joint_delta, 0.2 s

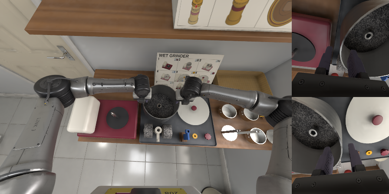R joints 68 47 -95 112 -112 77 -109, 440 -207 1044, 0 0 -100, -4 -100 0, 36. L joints 72 20 -98 100 70 -79 81, 450 19 1044, 0 0 -100, -5 -100 0, 36. Torso joints 549. Base. Head 0 69. Camera 216 0 1672, 36 0 -93, 0 -100 0

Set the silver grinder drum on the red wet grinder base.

R478490492468481476488500 L477489492467481519487500 B500500500
